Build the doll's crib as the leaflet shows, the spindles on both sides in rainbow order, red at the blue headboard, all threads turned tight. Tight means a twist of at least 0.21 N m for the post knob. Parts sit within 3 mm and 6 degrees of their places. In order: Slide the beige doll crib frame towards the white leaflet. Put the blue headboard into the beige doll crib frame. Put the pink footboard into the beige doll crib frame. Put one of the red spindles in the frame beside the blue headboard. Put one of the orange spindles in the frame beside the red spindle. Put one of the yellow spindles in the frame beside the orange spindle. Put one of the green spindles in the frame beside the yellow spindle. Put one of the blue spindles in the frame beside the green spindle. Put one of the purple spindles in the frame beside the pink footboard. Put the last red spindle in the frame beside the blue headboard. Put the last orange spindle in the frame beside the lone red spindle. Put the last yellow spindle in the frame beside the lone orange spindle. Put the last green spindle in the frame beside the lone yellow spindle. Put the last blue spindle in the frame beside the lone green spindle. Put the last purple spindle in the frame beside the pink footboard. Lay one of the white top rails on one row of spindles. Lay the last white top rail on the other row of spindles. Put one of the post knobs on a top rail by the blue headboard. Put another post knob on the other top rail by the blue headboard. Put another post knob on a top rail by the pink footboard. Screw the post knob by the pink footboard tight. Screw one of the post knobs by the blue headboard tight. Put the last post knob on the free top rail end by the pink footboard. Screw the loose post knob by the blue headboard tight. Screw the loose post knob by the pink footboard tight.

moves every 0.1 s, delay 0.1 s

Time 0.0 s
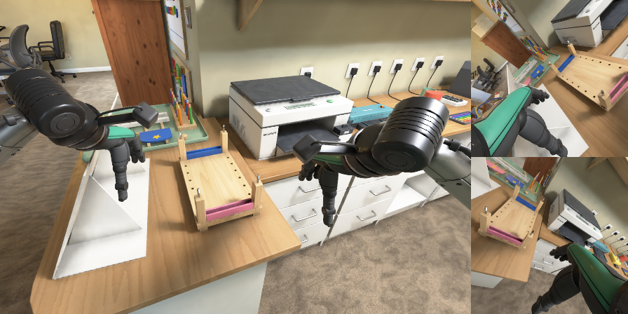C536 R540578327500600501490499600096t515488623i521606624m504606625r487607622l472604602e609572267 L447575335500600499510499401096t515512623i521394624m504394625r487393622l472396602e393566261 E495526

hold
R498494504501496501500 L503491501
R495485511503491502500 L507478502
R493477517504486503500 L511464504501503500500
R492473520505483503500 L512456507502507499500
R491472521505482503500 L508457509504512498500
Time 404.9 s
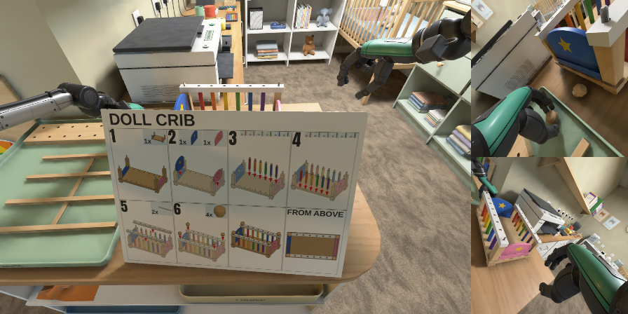C546 R566565369483596524445470578034t515522624i524571625m506571625r490540566l479539560e611532259 L423610382500600499466500406025t515473625i524432625m506433625r490460566l479461560e390542281 E511534

Lt500497499i500501500m500502499
Lt501493498i500502499m500503498r500499498l500500498
Lt501490497i499503499m500504498r500500497l501500497
Lr500500497
Lm500505499r500500497l501499497
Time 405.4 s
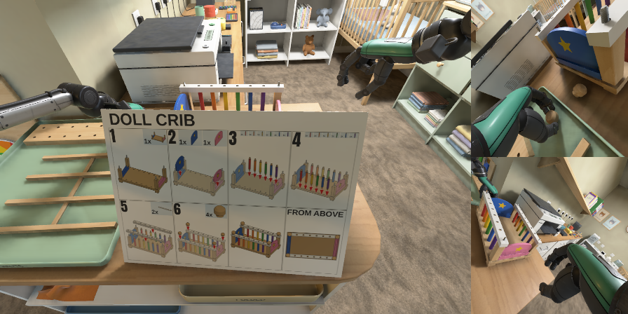C546 R566565369483596524445470578034t515522624i524571625m506571625r490540566l479539560e611532259 L423610382500600499466500406022t515470624i523433625m506434625r490460564l479461558e390542281 E511534

Lt500492498i500504499r500500497
Lr500500497l500500498
Lr500500497l500500498
hold
L500498500r499499497l500499498
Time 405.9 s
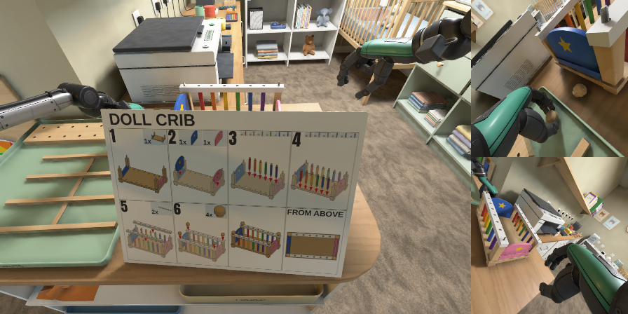C546 R566565369483596524445470578034t515522624i524571625m506571625r490540566l479539560e611532259 L423610382500600499466500406022t515470624i524434625m506434625r491460559l479460554e390542281 E511534

L500491500
L500481500
L502465501r500499499l500499498
L505452503500499500500
L516448510500496500500e506483507
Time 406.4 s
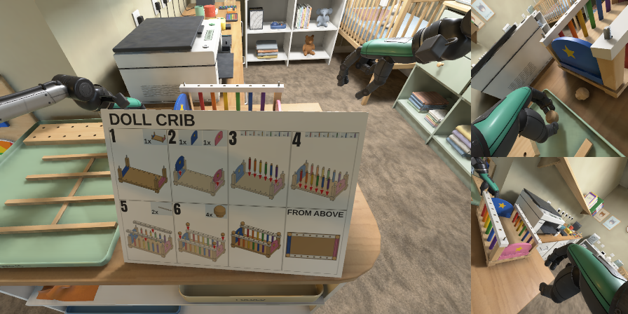C546 R566565369483596524445470578034t515522624i524571625m506571625r490540566l479539560e611532259 L423600382500600500467500406022t515470624i524434625m506434625r490459557l478459551e389539280 E511534

L527453518500493500500m500506498r500498499
L535459524500491500500
L538462527500489500500
L539464527500489500500
L539464527500489500500
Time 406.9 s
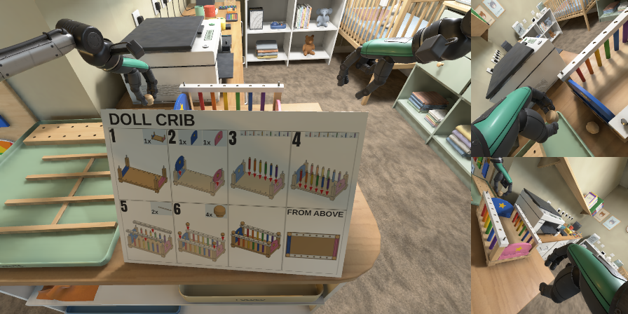C546 R566565369483596524445470578034t515522624i524571625m506571625r490540566l479539560e611532259 L437578392500600500480500402022t515470624i524434625m507434625r490457556l478458551e402531292 E511534

L539468527500489500500
L539474526501489500500
L533488522501491501500
L524501517501493501500
L512509509
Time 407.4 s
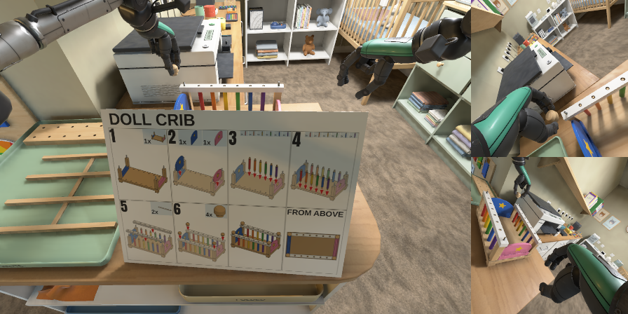C546 R566565369483596524445470578034t515522624i524571625m506571625r490540566l479539560e610532259 L456567406500600500499500400022t515470624i524434625m507434625r490457556l478458551e424527303 E511534

L504510503500498500500
L500507500
L500503500
L500501500501500500500
hold
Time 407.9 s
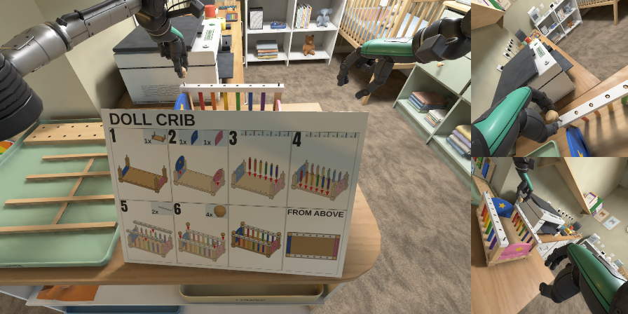C546 R566565369483596524445470578034t515522624i524571625m506571625r490540566l479539560e611532259 L457570407500600499501499400022t515470624i524434625m507434625r490457556l478458551e426528304 E511534

hold
hold
L500502499
L501505499e500498501
L501506499
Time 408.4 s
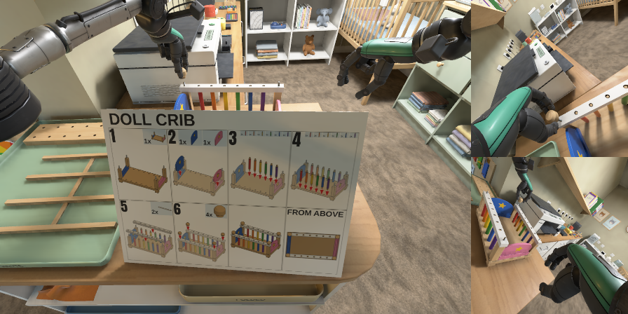C546 R566565369483596524445470578034t515522624i524571625m506571625r490540566l479539560e611532259 L457572407500600500501500400022t515470624i524434625m507434625r490457556l478458551e426528304 E511534

L501504500
L500503500
L500502500
hold
hold
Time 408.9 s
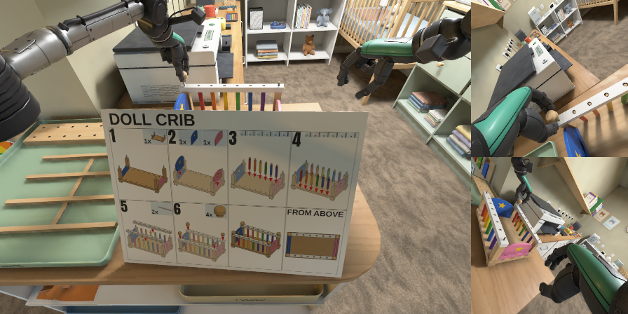C546 R566565369483596524445470578034t515522624i524571625m506571625r490540566l479539560e611532259 L458573407500600500501500400022t515470624i524434625m507434625r490457556l478458551e426529304 E511534

hold
L500499499
hold
L499500499
L500501499
L500502499
L500502499
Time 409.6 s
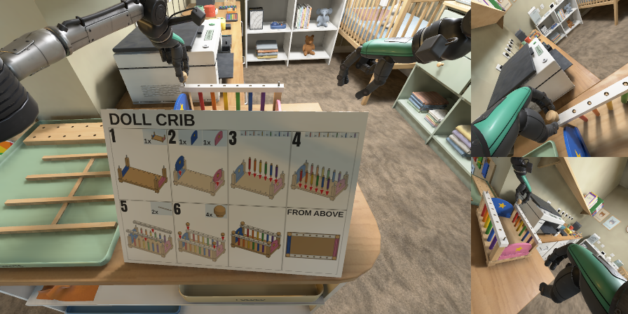C546 R566565369483596524445470578034t515522624i524571625m506571625r490540566l479539560e611532259 L458574406500600500501500400022t515470624i524434625m507434625r490457556l478458551e425529303 E511534

L500503500
L500503500
hold
hold
hold
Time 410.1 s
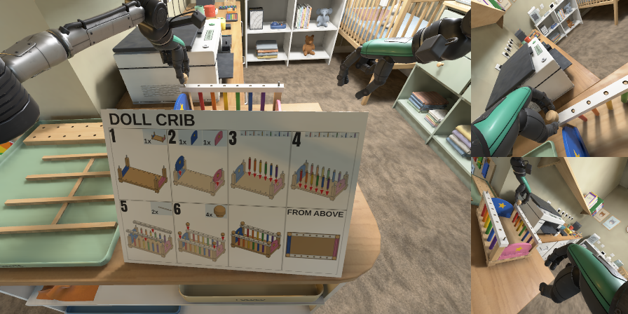C546 R566565369483596524445470578034t515522624i524571625m506571625r490540566l479539560e611532259 L458575406500600500501500400022t515470624i524434625m507434625r490457556l478458551e425529303 E511534

L500501499
L500502499
L500503499t499493498m499506497
L500503499
hold
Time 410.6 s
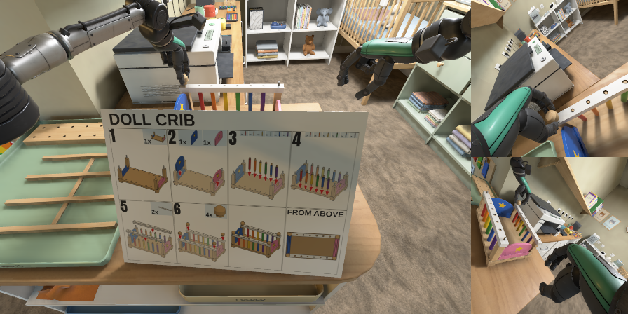C546 R566565369483596524445470578034t515522624i524571625m506571625r490540566l479539560e611532259 L458576406500600500501500400021t515470624i524434625m506434625r490457556l478458551e425530303 E511534

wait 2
Lt500495499i500503499m500505498
Lt500498500i500501500m500502500
Lt500501500i500499500m500499500
Lt500501500i500499500m500499500
Lt500502500i500498500m500499500
Lt500503500i500498500m500498500
L500499500t500504500i500497500m500496500
hold
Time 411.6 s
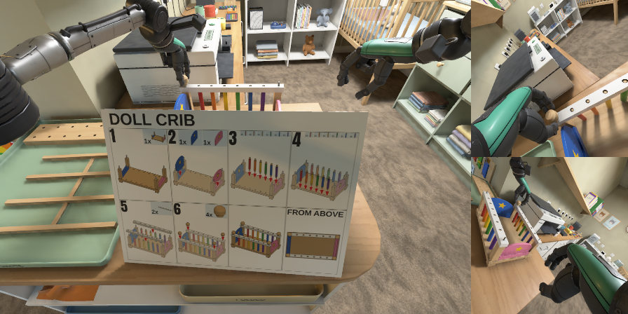C546 R566565369483596524445470578034t515522624i524571625m506571625r490540566l479539560e611532259 L458576406500600500501500400028t514473624i524430625m506430625r490457556l478458551e425530303 E511534

Lt500504500m500499500r500502504l500501503
hold
Lt501503500m501500500r500502507l501502506
Li499499500l500501504
Lr500500503l500500503
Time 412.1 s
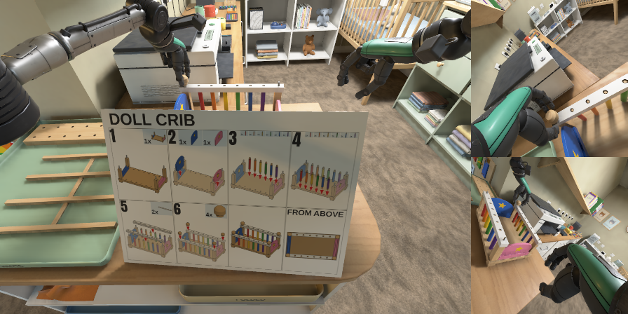C546 R566565369483596524445470578034t515522624i524571625m506571625r490540566l479539560e611532259 L458576406500600500501500400035t515478624i524429625m506428625r490459562l479460556e425530303 E511534

Lr500500502l500500502
Lr500500502
hold
L500498500r500500501l501500501
L500492500
L498484498500501499500
L491477488500503498500
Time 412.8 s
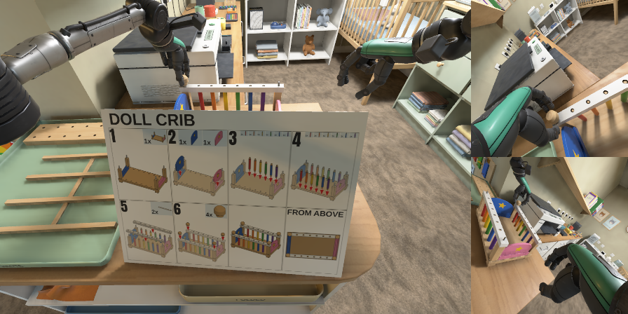C546 R566565369483596524445470578034t515522624i524571625m506571625r490540566l479539560e611532259 L458574406500600500501500400036t515478624i523428625m507428625r490460566l479460559e425529303 E511534

L482475476499506496500
L472483464499509494500
L467495457499512492500e439504466
L465505453499512491500e441508461
L467513455498512492500
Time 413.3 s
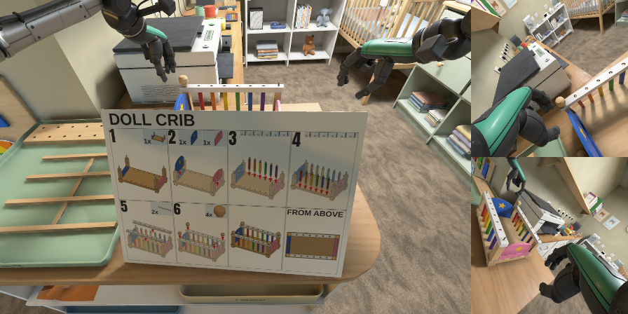C546 R566565369483595524445470578034t515522624i524571625m506571625r490540566l479539560e611532259 L447567391509600499487500401036t515478624i523428625m507428625r490460566l479460559e399529290 E511534

L478529466498509494500
L490546480498506496500
L500555491499503498500
L504555497
L505547499
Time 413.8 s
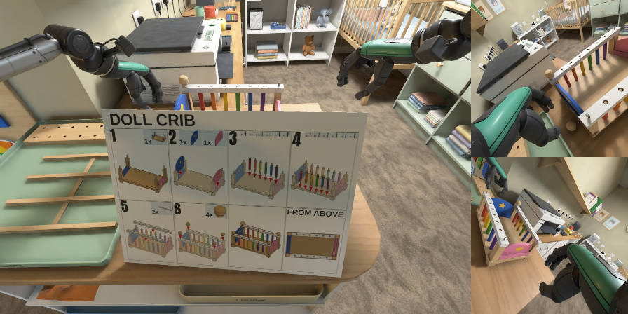C545 R566565369483596524445470578034t515522624i524571625m506571625r490540566l479539560e611532259 L440586379516599496476500403036t515478624i523428625m507428625r490460566l479460559e390537281 E511534

L504538499e504507505
L502526500
L502516500
L501508500
hold
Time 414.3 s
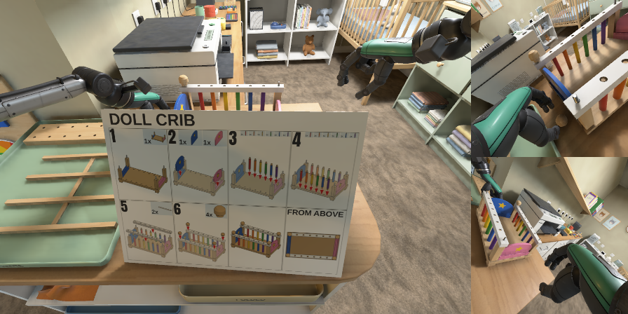C546 R566565369483596524445470578034t515522624i524571625m506571625r490540566l479539560e611532259 L442601379516599496476500403036t515478624i523428625m507428625r490460566l479460559e391540283 E511534

hold
hold
hold
L502505500500505500500
L505511500500510500500
L505517500500509500500
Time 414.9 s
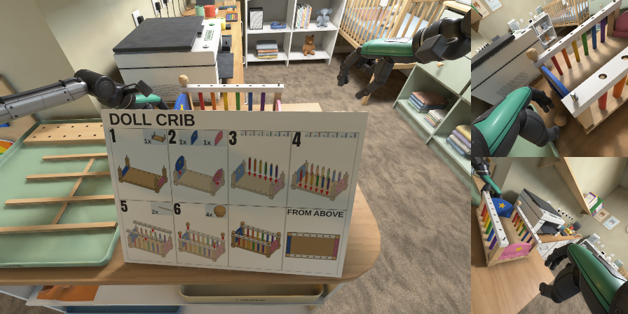C545 R566565369483595524445470578034t515522624i524571625m506571625r490540566l479539560e611532259 L442603379516599495472500404036t515478624i523428625m507428625r490460566l479460559e392541284 E511534

L504518500
L503516499
L502512499
L501506499
hold
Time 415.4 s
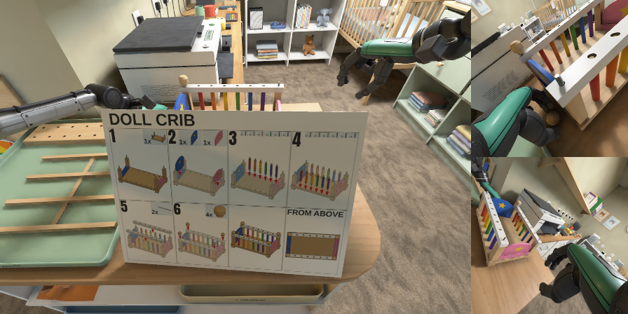C546 R566565369483596524445470578034t515522624i524571625m506571625r490540566l479539560e611532259 L444610379516599494466500406036t515478624i523428625m507428625r490460566l479460559e394543285 E511534

hold
hold
Lt500496500i500504500m500505500
L500500500
Li500504500m500505500
Lt500497500i500504500m500504500
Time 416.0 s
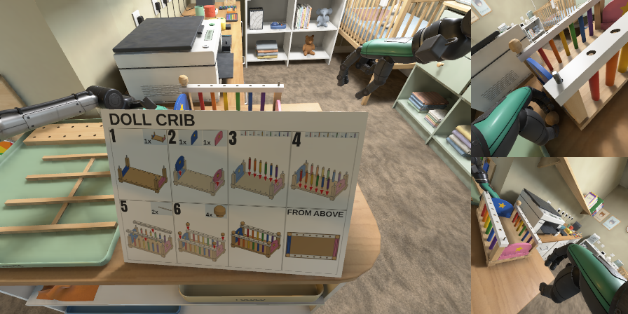C546 R566565369483596524445470578034t515522624i524571625m506571625r490540566l479539560e611532259 L444610379516599494466500406028t515475624i523432625m507433625r490460566l479460559e394543285 E511534

Li500504500
Lt500497500
Lt500499500i500499500
Lt500495499i500501500m500503499r500500499l500500499
Lt500491498i500504499m499505498r500500497l500500497
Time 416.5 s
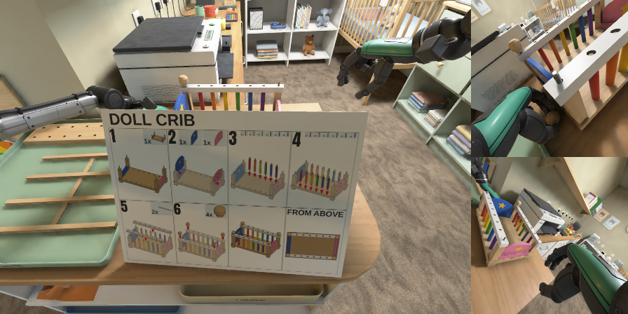C546 R566565369483596524445470578034t515522624i524571625m506571625r490540566l479539560e611532259 L444610379516599494466500406024t515473624i523434625m507435625r490460566l479460559e394543285 E511534

hold
Lt500491498i499505499m500506498r500500497l501500498
Lr500500497l501499498
Ll500500498
Lr500500497l500500498
hold
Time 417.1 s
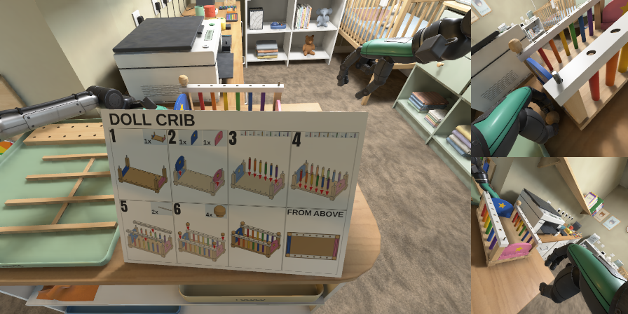C546 R566565369483596524445470578034t515522624i524571625m506571625r490540566l479539560e611532259 L444610379516599494466500406022t515473624i523435625m507436625r490460560l479460554e394543285 E511534

R502499499 L500498499r500499497l500499498
R511500494500501500500 L498492499
R523500487500503500500 L495483500
R537500480500505500500 L488470502500497500500i500504499r499499499l500499499
R545499476500506500500 L481459504500494500500
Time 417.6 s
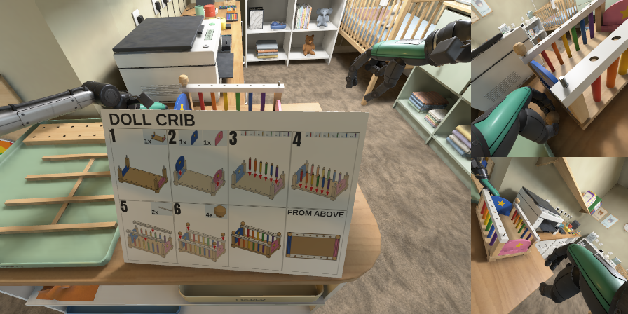C546 R574565364484596525448470580034t515522624i524571625m506571625r490540566l479539560e615533253 L442604379516599495467500405022t515473624i523435625m507436625r490459557l479459552e392542283 E511534

R548499475500506500500e519500466 L481459508500489500500
R548500475500506500500e516499467 L486465512500484500500r500499499l500500499e500486502
R548500475499506500500 L492473514500482500500
R549500475499506500500 L494476515500483500500
R549500474500506500500 L496483511500487500500
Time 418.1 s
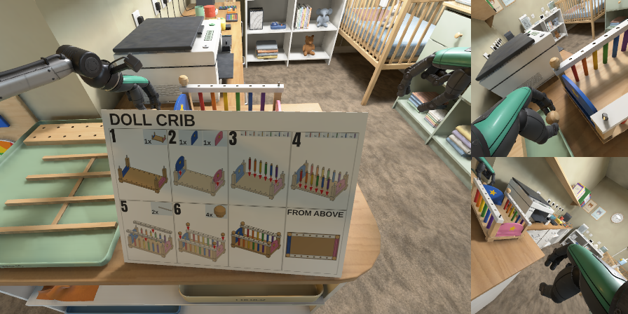C545 R601565351487595527458470586034t515522624i524571625m506571625r490540566l479539560e623534236 L435587386517599499495500400022t515473624i524435625m507436625r490457556l478458551e392536284 E511534

R549500474500506500500 L497487507500491500500
R548500475500506500500 L499494503500495500500
R548500475499506501500
R548500475499506500500
R548499475500506500500
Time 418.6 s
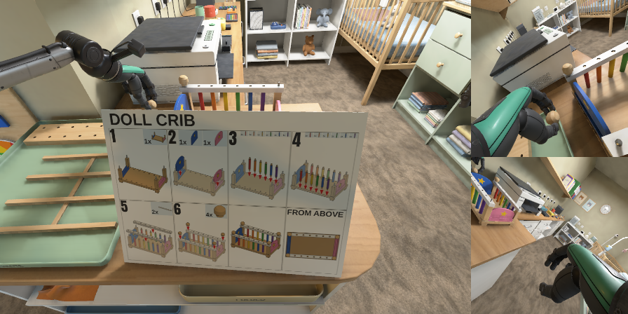C546 R626565338490595528468470590034t515522624i524571625m506571625r490540566l479539560e626535223 L435585387517599500501500400022t515473624i524435625m507436625r490457556l478458551e393535285 E511534

R548500475500506500500
R548500475500506500500
R546500476500506500500
R544500477499505500500
R537500481499504500500
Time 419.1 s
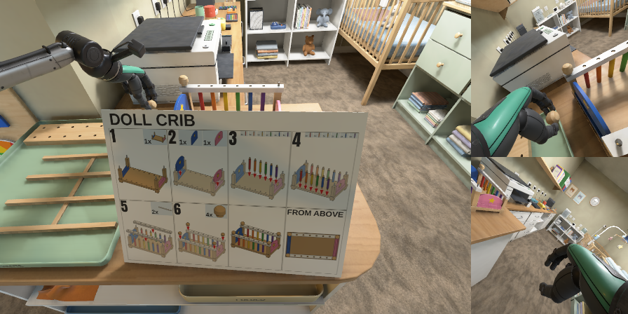C545 R647566327492595529476470592034t515522624i524571625m506571625r490540566l479539560e627535215 L435585387517599500501500400022t515473624i524435625m507436625r490457556l478458551e393535285 E511534

R529500485500504500500
R520500489
R513499493500502500500 Lt501491498m499504499
R506499497
hold
